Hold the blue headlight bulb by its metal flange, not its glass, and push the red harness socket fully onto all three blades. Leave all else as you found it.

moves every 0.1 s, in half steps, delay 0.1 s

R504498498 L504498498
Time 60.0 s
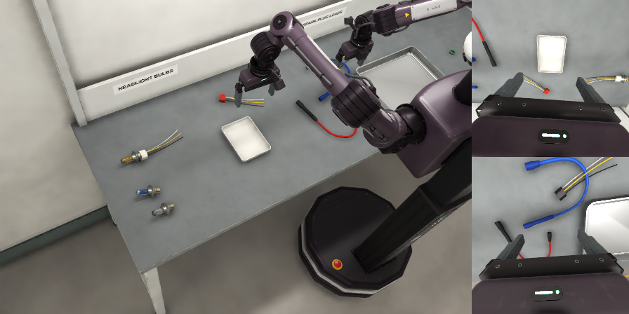C559 R628785522500600500588500547110e702690516 L536759456500600500412500453110e586689400

B500501500
B499505500
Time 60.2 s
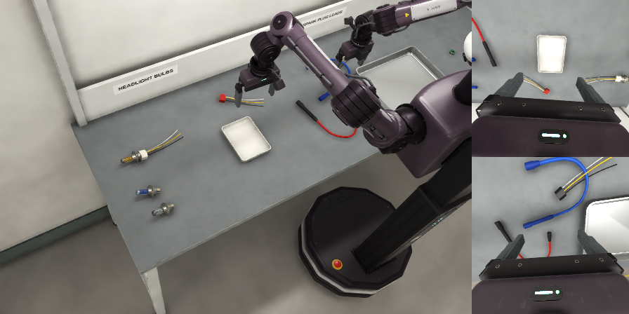C559 R628785522500600500588500547110e702690516 L536759456500600500412500453110e586689400

B498510500
B497514499
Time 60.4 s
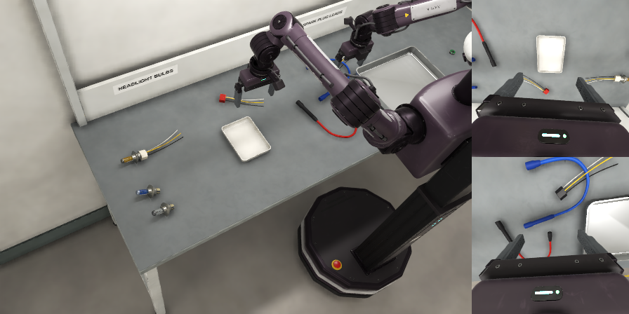C559 R627785521500600500588500547110e701690515 L535759456500600500412500453110e585689399

B497519499
R502500499 B496523499
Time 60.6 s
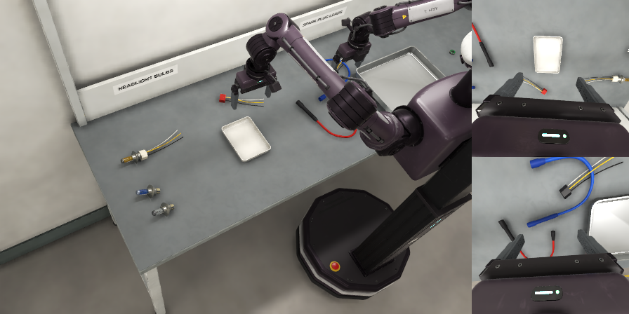C559 R624785519500600500589500547110e699690513 L532759453500600500411500453110e583689397

B495527499
B494531499
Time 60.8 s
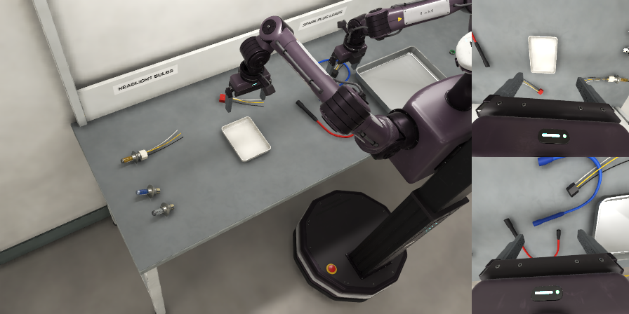C559 R619786516500600500589500546110e695690510 L527759450500600500411500454110e578689394

B493536499
B492539499
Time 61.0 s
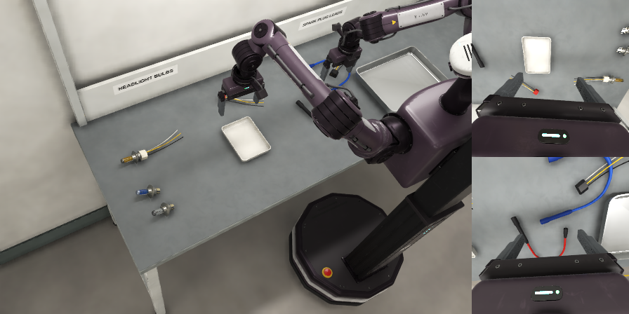C559 R614786511500600500589500546110e690690505 L522759446500600500411500454110e573689390

B492542499
B492546499
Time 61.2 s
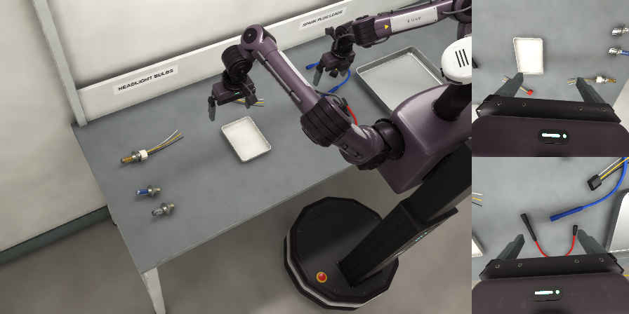C559 R607786505500600500589500546110e683690500 L514759440500600500411500454110e566689385

B491549499
B490551498
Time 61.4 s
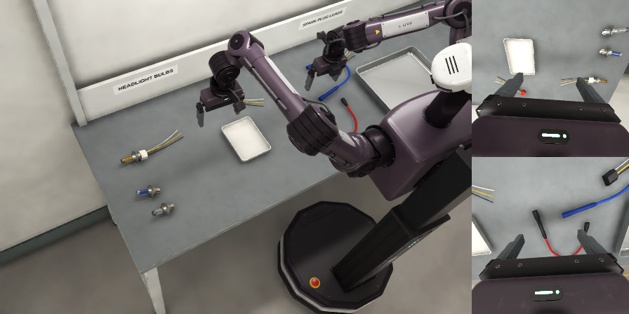C559 R598786499500600500589500546110e675690493 L506759434500600500411500454110e558689378

B490553498
B490555498
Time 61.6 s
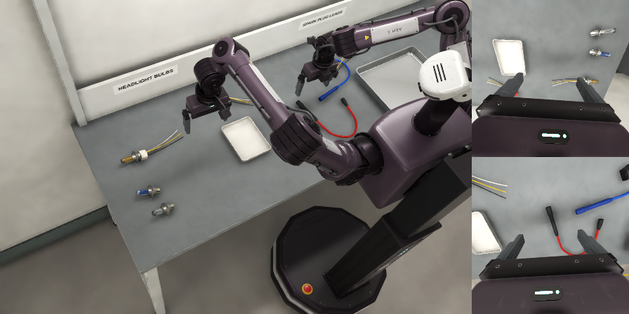C559 R589786492500600500589500546110e666690486 L497759427500600500411500454110e548689372

B489557498
B489558498
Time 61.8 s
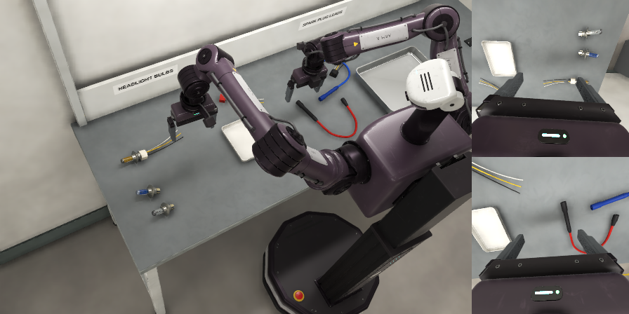C559 R580786484500600500589500545110e656690479 L487759420500600500411500455110e538689364

B489559498
B489560499
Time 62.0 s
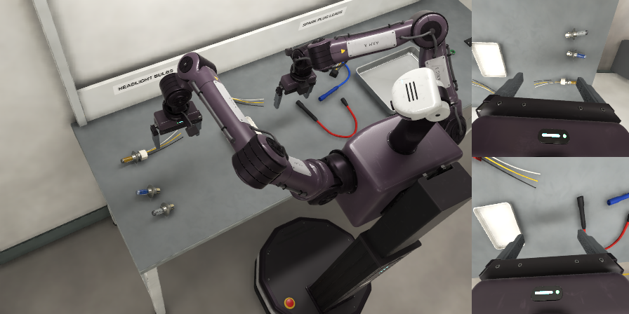C559 R569786476500600500589500545110e646690470 L476759412500600500411500455110e528689356

B489560498
B489559498
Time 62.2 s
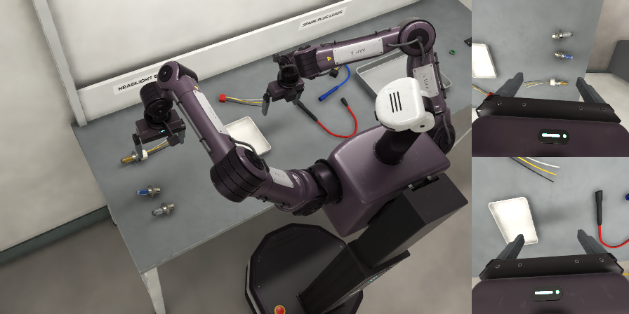C559 R558786468500600500589500545110e635690462 L465759404500600500411500455110e517689348

B489559498
B489558498
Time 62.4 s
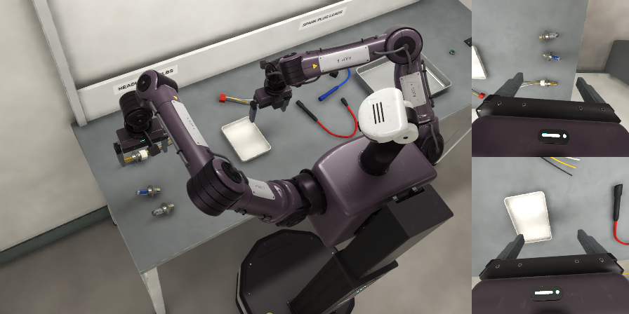C559 R548786460500600500589500545110e625690454 L455759396500600500411500455110e506689340

B489556498
B490555499
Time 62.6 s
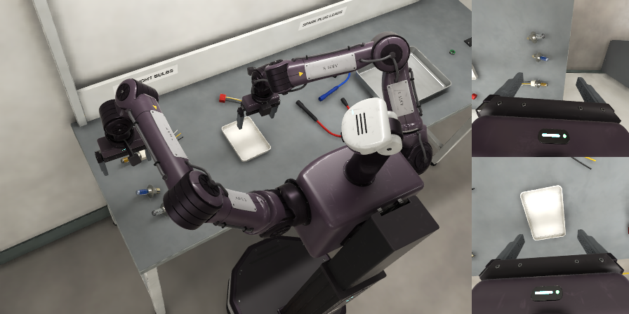C559 R538786452500600500590500544110e615690446 L444759389500600500410500456110e495689333

B490553499
B490551498
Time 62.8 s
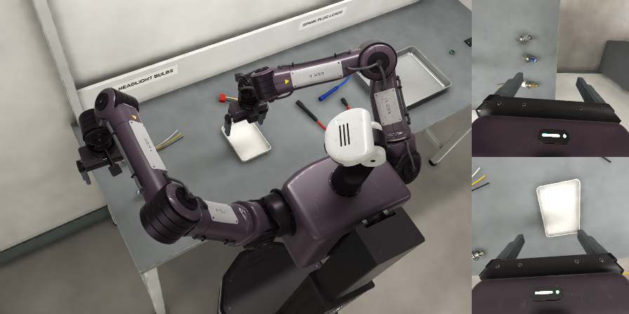C559 R528786445500600500590500544110e605690438 L434759381500600500410500456110e485689325

B491548498
B492545498
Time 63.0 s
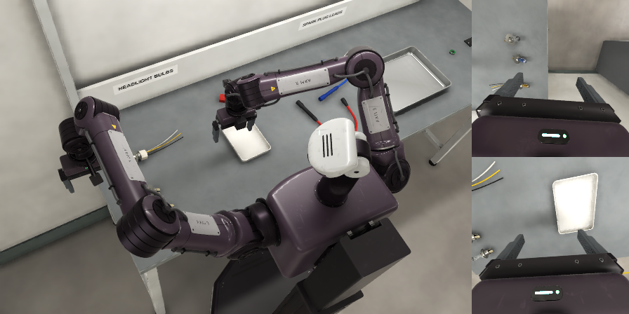C559 R519786438500600500590500544110e596690431 L425759375500600500410500456110e476689318

B492542499
B493538499
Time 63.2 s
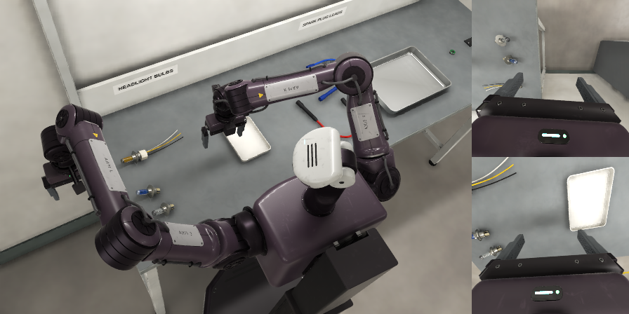C559 R511786432500600500590500544110e588690425 L417759369500600500410500456110e467689313

B494534499
B495531499
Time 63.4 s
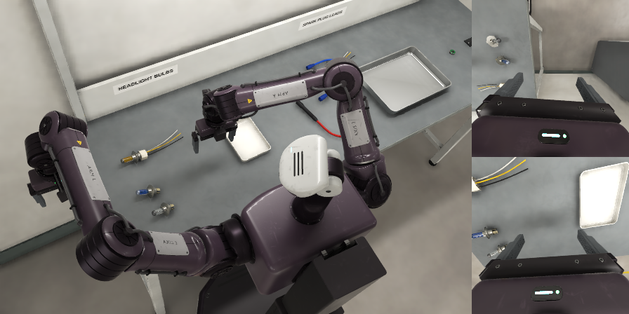C559 R504786427500600500590500544110e581690419 L410759365500600500410500456110e460689307

B495527499
B496522499
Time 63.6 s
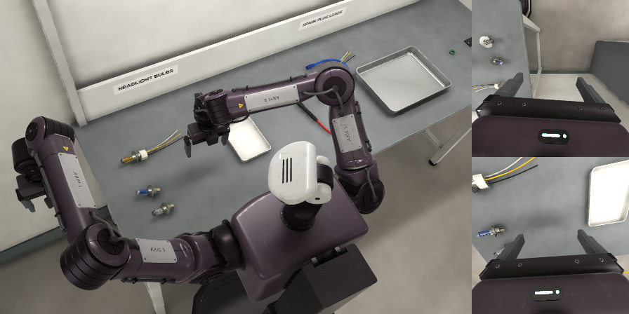C559 R499786423500600500590500543110e575690415 L405759361500600500410500457110e454689303

B496518500
B497513500
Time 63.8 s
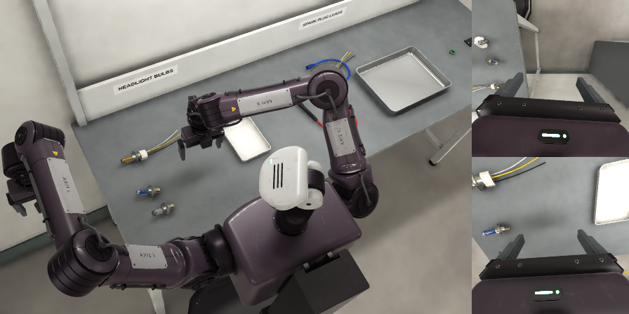C559 R495786421500600500590500543110e571690412 L401759358500600500410500457110e450689301

B498509499
hold
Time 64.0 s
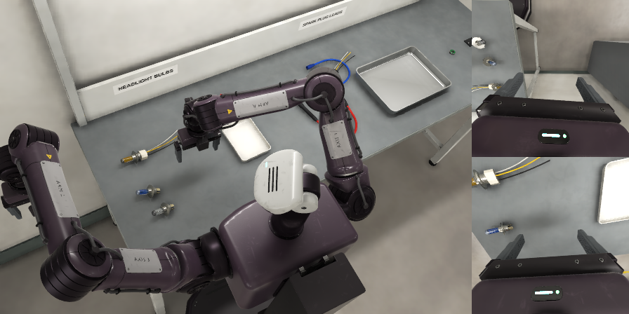C559 R493786419500600500590500543110e568690410 L399759357500600500410500457110e447689298

hold
hold
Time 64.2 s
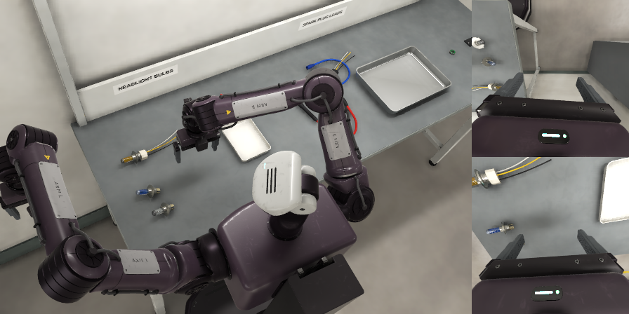C559 R493786419500600500590500543110e568690409 L399759356500600500410500457110e446689298

hold
hold
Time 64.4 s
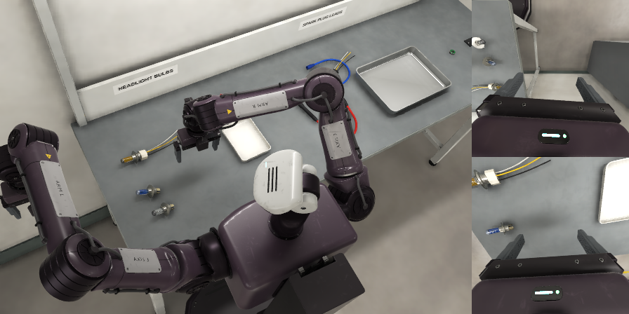C559 R493786419500600500590500543110e568690409 L399759357500600500410500457110e447689298

R502498504500504504460 L504500503507510505460e505502484
R504500512498510510460 L508502507516522510460e513504460
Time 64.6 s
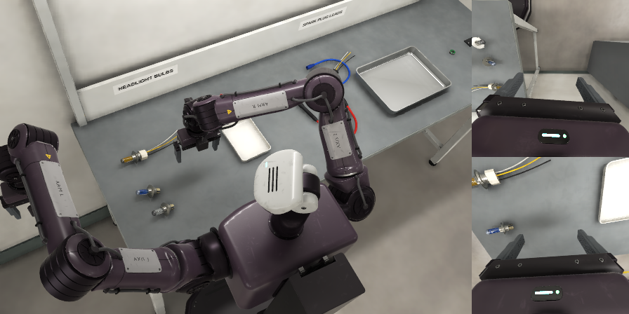C559 R493786419500600500590500543110e567690409 L399759357500600501409500458110e447689298

R508500516496514513460 L513500512522532516460e510518441
R510500520496516513500 L515502517523538520500e503532431
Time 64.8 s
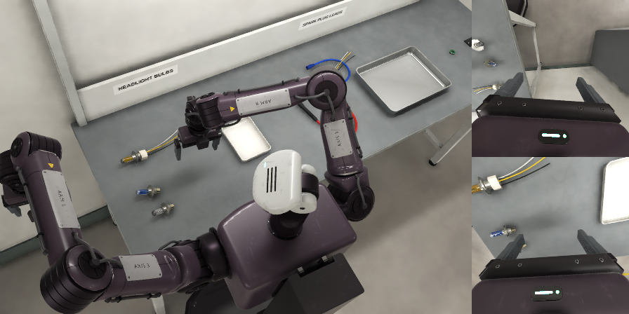C559 R493786421495600499592505539110e570690412 L399760358496600508405498467106e448689293

R510498524496520513460 L517504520522542525465
R508498529494522514461 L515504521521546528500
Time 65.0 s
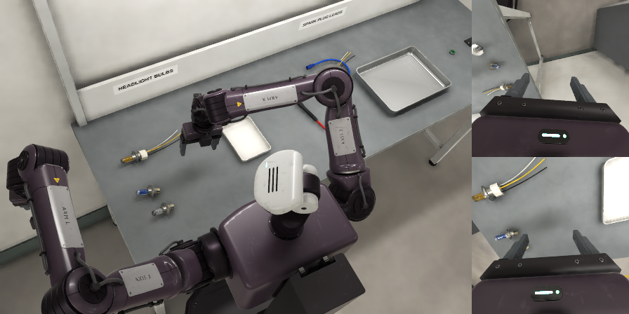C559 R494786423490599498594510532084e574691415 L401760360489598518402493482077e449692285

R511500535490524516500 L517504520518548531500e502548443
R513500538490526516500 L519506520513546534500e503546449
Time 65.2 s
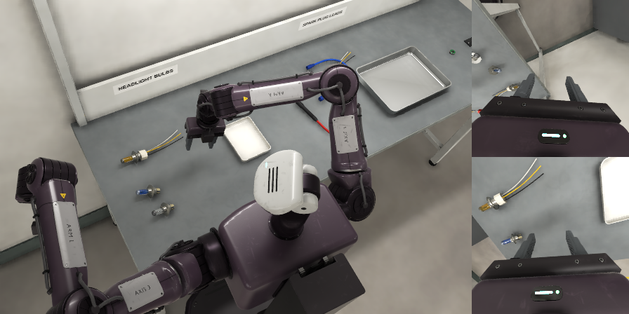C559 R495786427484599496596516523055e579693418 L402761363483594528402482499064e450697278

R515500539489528514500 L521506519509546536500
R516498541487528514500 L521506519505546536500
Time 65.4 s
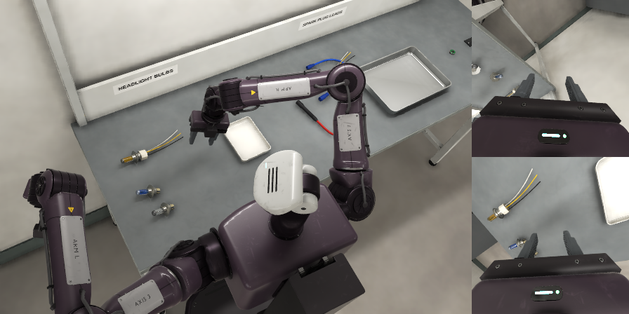C559 R496786431478597494597523512052e584696422 L404762365476590536406469516064e450702272

R516498544486528512500 L520506517498544537500
R516498545487530509500 L520508517497544538500
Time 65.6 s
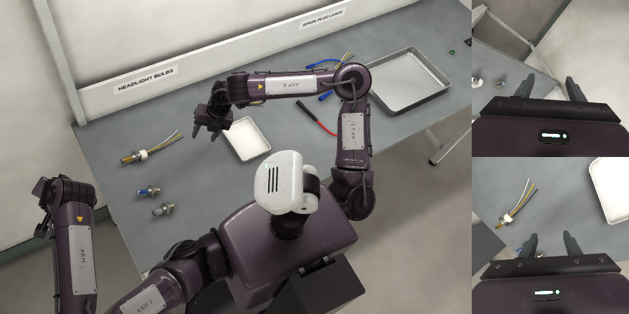C559 R498786436472596491596528500052e590698425 L406763367470586542416456531064e452705268

R517498547485530505500 L522510518493544539500
R519496546486528503500 L522510518490542539500
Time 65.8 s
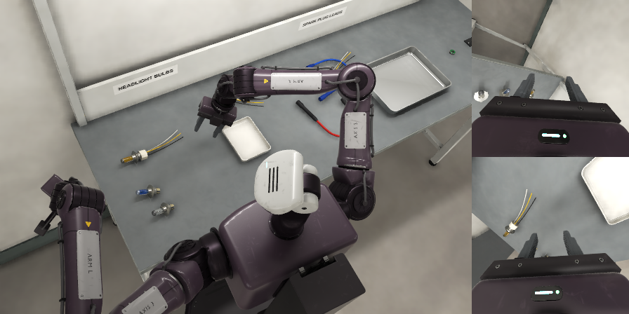C559 R499786441468594489594530487052e594701427 L408764369465582546430445546064e454706266

R519498546486528503500 L522510518488542538500
R519500546485530501500 L522510516484542539500
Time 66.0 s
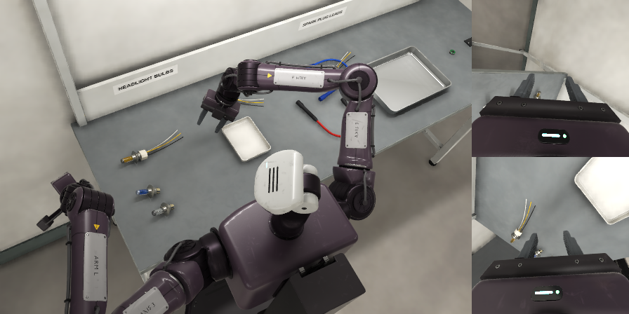C559 R501785447466593488592530475052e596703429 L411765372461578548448438558064e454706265

R521500545486530498500 L524512517481542539500
R522500547486530498500 L524512517480542535500e495484516
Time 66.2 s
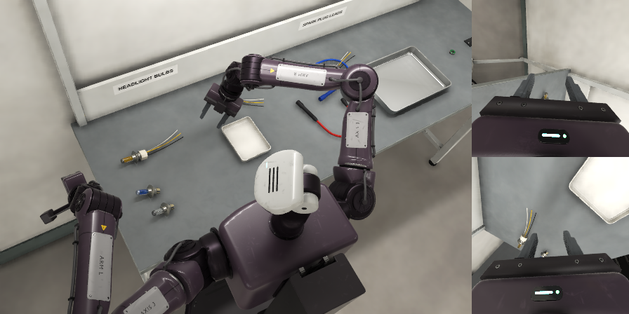C559 R503786452465592486588528463052e598705430 L413767374457575550468436570064e455705265

R520498548487530497500 L524514517479542533500e492482520
R521500545487530496500 L526514516479542533500
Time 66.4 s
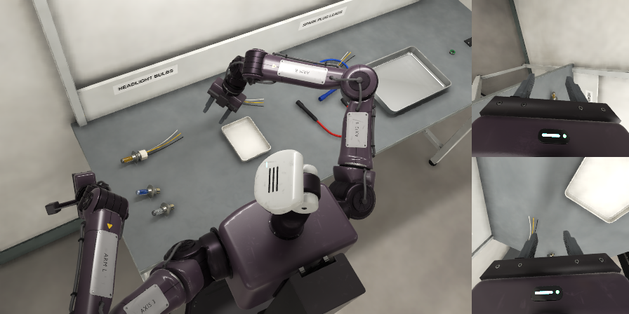C559 R505786458464592485584525451052e598707431 L415768376455574551489439579064e455704267

R517500543488528495500 L523512515479540529500
R515500539491526496500 L522512513480538526500e465522515
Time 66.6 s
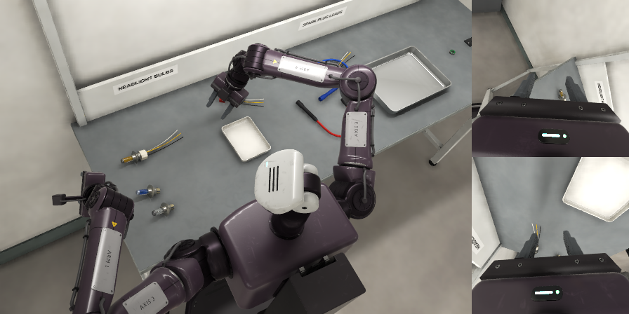C559 R507786463464592484578521440052e598708432 L418770378455572552509446584064e454702268

R517502538491528496500 L522514513477538525500e429570514
R518502540490530494500 L523516515475542526500e418592519
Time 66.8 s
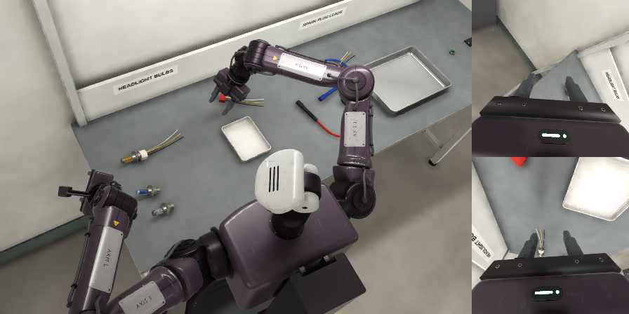C559 R509786468464592485571517432052e597709432 L420772379455572552527455585064e451704270

R517504543492530493500 L524516517477546525500e442568523
R517506543492530493500 L526518516476548523500e465532524
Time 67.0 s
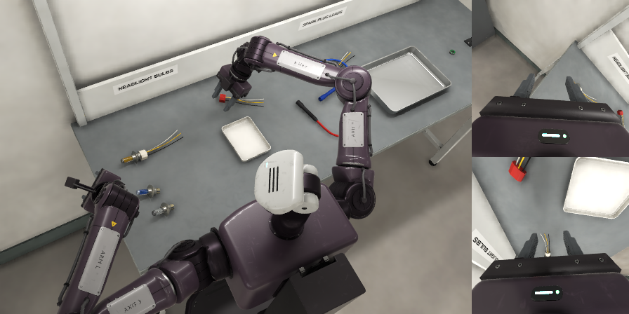C559 R510786472465592486563512423052e596710433 L423774382457573553545467583064e442714271

R520506544492532493500 L530518514475548522500
R517504543495532494500 L530518514474550520500
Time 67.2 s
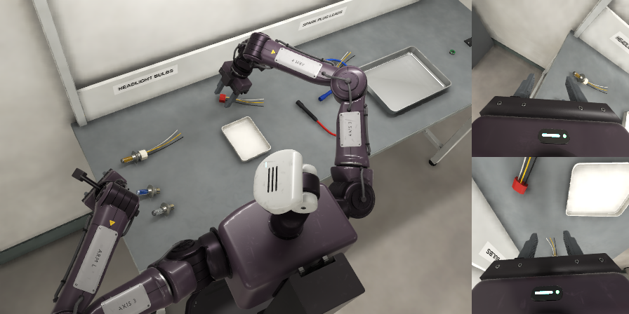C559 R512787477466593487554508416052e594711433 L425776383460574554563479575064e438718273

R516506541495532494500 L527518513475552517500
R515508539495532496500 L527520513478552514500
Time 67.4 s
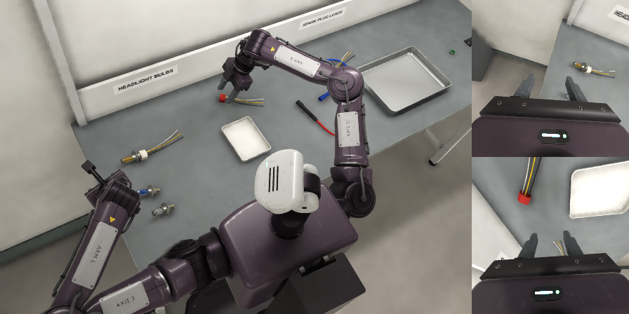C559 R514788482466593489543504410052e592713434 L429778385465577553577491563064e436719276

R515510539496532497500 L529520512479552511500
R515512539498534496500 L529518512479554511500
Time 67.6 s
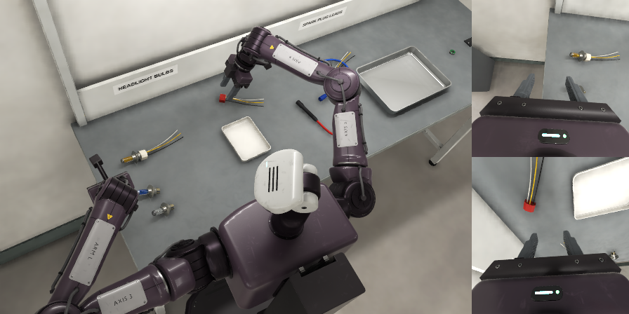C559 R515789487467594491531502405052e590714434 L431781387472580553589500546064e435720278

R514512536498532496500 L529520512479556508500
R511512530499530498500 L528520511482556505500
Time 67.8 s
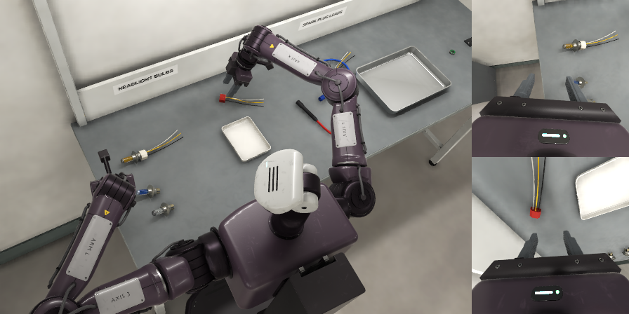C559 R517791491467594494519501402052e589716435 L434783389480584551596507526064e432721280

R509510527500528500500 L528520511484556504500
R509510522500524500500 L530520510485558501500
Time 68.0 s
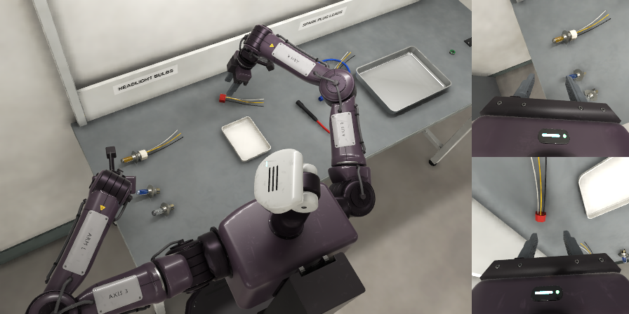C559 R517792495467594498507500400052e589718435 L437786390490587548599509504064e430723283

R507508519501520502500 L529520508487558500500
R505508515501516502500 L529518508490558498500
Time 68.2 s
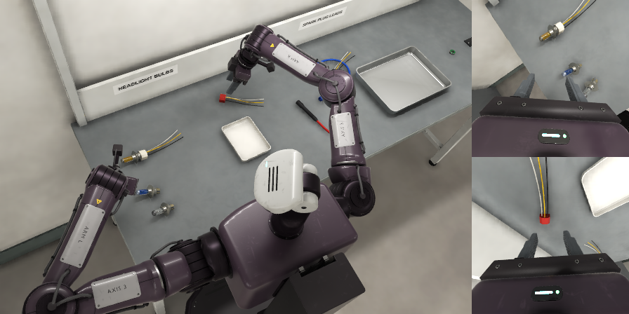C559 R518793498467594500499500400052e589719436 L440788392500590544598509481064e429722286

R506508512501514502500 L529518508491558496500
R505504509501512502500 L527518509491558496500
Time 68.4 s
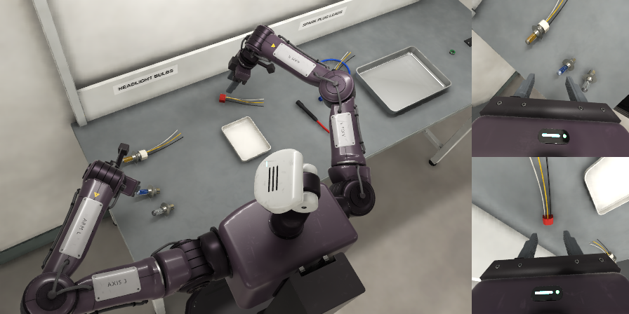C559 R518794499467594503493500400052e589720436 L443790393510591539591507459064e429718290

R505502504 L526518507494558496500
R503500501500502500500 L525518505497556495500
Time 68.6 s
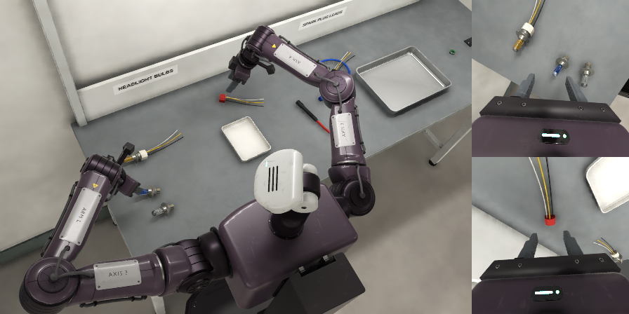C559 R519795500466594504488500401052e590721437 L446793394520592533580504440064e429713295

L522516504499552494500
L520514503499546494500
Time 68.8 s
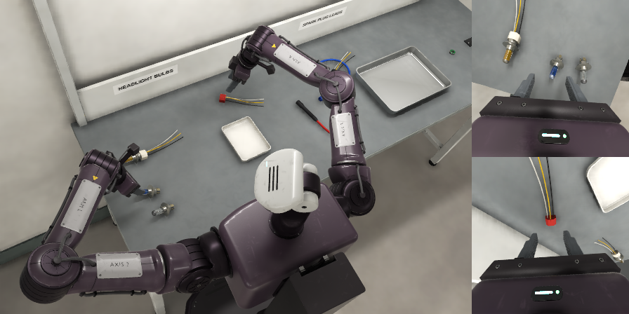C559 R519795501466594504488500401052e589721437 L448795394528592526565502424064e429709300

L516510501500536496500
L512508501501526497500
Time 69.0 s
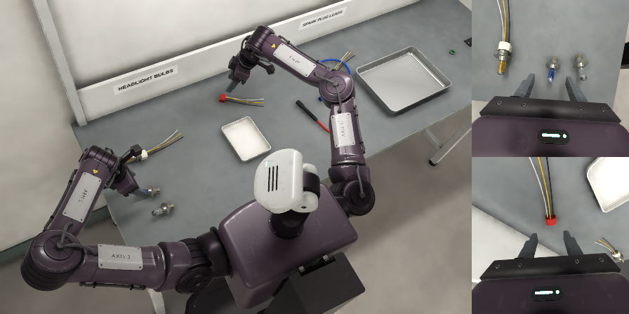C559 R518795501466594504488500401052e589721437 L450797395534592521551500414064e430706306

L507504501500516500500
hold
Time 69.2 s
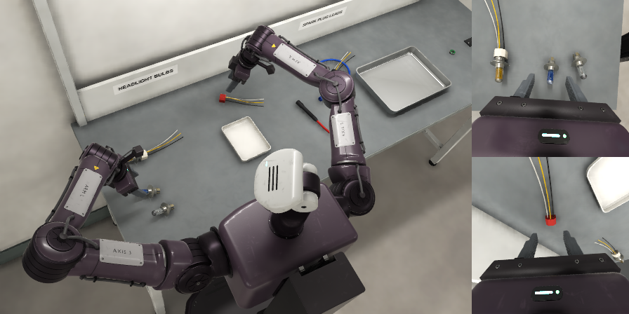C559 R519795501466594504488500401052e589721437 L451798395537591518544500410064e430705309

R503500496
hold
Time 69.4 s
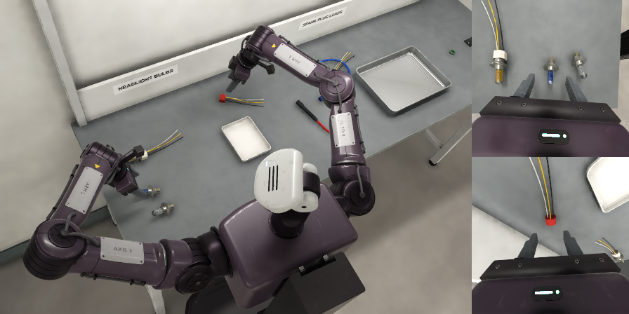C559 R519795501466594504488500401052e589721437 L451798395537591517542500409064e430704310

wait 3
L503498496
R504498495 L504496495
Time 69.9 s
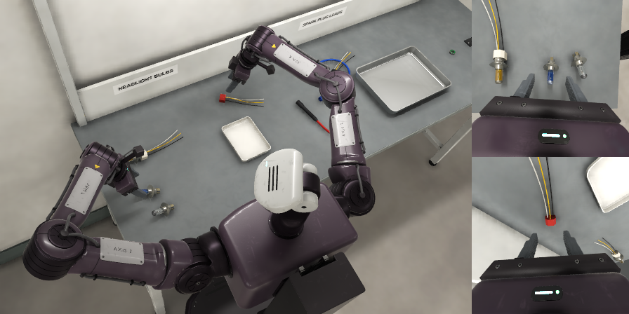C559 R519795501466594504488500401052e589721437 L451798395537591517543500410064e430704310

hold
hold
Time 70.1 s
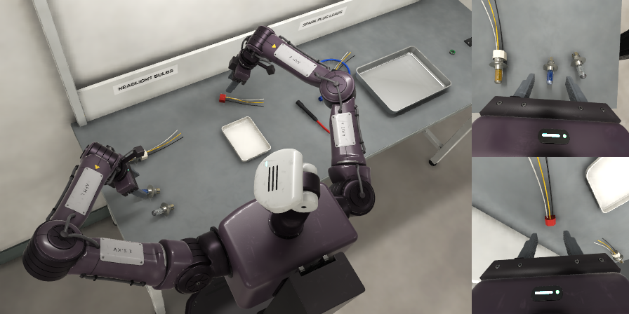C559 R519795500466594504488500401052e590721437 L452797395537591517543500410064e430705310

hold
R501514497 L508510503500502500493
